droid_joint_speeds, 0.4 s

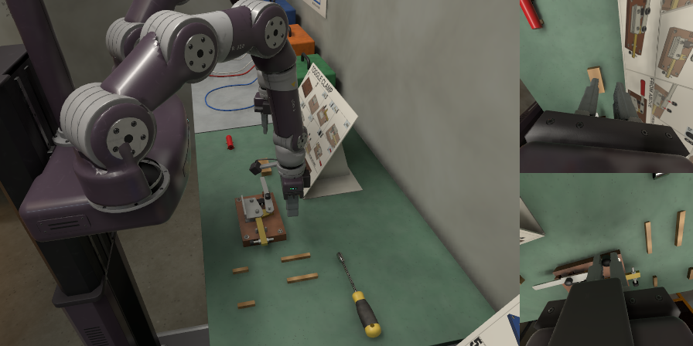R joints -35 61 20 88 -4 10 45, 381 35 85, 1 0 -100, -11 -99 0, 16. L joints 30 43 40 80 0 17 -141, 392 381 131, 0 0 -100, 94 -35 0, 28. Torso joints 930. Base. Camera 213 -693 758, 10 80 -59, 99 -16 -6

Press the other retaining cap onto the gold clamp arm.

[-0.40, 0.08, 0.01, -0.09, -0.01, 0.00, 0.41, 1.00, 0.00, 0.00, 0.00, 0.00, -0.01, 0.00, 0.01, 0.70, 0.000, 0.000, 0.000, 0.000]
